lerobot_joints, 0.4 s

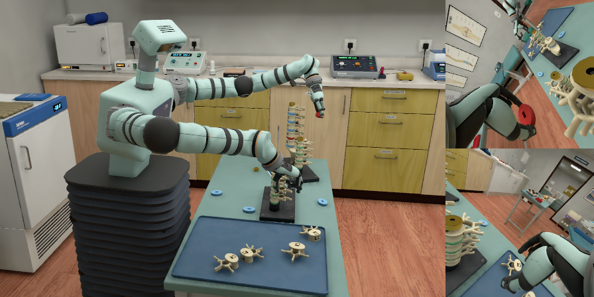R joints 98 73 -91 102 90 -44 63, 599 -195 150, -4 22 -98, 98 20 0, 34, tips 13 7 104, 13 71 105, 6 36 62. L joints 83 54 -31 53 122 -100 -33, 682 301 252, 24 8 -97, -31 95 0, 25, tips 12 -13 104, 13 -64 105, 5 -37 55. Torso joints 179. Base. Camera 665 -1331 724, -21 91 -36, 97 22 -1
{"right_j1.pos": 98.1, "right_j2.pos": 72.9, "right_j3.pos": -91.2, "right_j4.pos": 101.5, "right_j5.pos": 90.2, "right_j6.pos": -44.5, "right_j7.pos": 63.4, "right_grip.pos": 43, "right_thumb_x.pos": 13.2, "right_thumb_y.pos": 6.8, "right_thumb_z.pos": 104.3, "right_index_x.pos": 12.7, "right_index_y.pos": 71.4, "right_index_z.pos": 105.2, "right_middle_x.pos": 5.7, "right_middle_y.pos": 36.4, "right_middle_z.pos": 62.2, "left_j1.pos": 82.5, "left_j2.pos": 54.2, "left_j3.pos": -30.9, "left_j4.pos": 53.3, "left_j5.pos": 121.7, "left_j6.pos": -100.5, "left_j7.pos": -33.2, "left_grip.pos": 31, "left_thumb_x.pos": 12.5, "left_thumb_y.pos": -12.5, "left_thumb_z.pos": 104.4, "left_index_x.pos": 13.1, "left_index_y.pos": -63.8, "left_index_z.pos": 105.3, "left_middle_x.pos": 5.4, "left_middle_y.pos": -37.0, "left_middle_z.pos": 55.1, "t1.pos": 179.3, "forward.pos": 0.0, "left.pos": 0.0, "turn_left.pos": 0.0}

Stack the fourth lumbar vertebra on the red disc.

{"right_j1.pos": 93.2, "right_j2.pos": 72.0, "right_j3.pos": -94.2, "right_j4.pos": 97.6, "right_j5.pos": 72.2, "right_j6.pos": -52.8, "right_j7.pos": 95.7, "right_grip.pos": 43, "right_thumb_x.pos": 13.3, "right_thumb_y.pos": 6.2, "right_thumb_z.pos": 104.3, "right_index_x.pos": 12.8, "right_index_y.pos": 71.9, "right_index_z.pos": 105.2, "right_middle_x.pos": 5.7, "right_middle_y.pos": 36.6, "right_middle_z.pos": 61.8, "left_j1.pos": 84.3, "left_j2.pos": 56.0, "left_j3.pos": -33.2, "left_j4.pos": 74.0, "left_j5.pos": 125.6, "left_j6.pos": -101.9, "left_j7.pos": -14.9, "left_grip.pos": 13, "left_thumb_x.pos": 13.5, "left_thumb_y.pos": -23.5, "left_thumb_z.pos": 103.4, "left_index_x.pos": 14.1, "left_index_y.pos": -52.3, "left_index_z.pos": 103.3, "left_middle_x.pos": 5.4, "left_middle_y.pos": -38.0, "left_middle_z.pos": 52.4, "t1.pos": 179.5, "forward.pos": 0.0, "left.pos": 0.0, "turn_left.pos": 0.0}
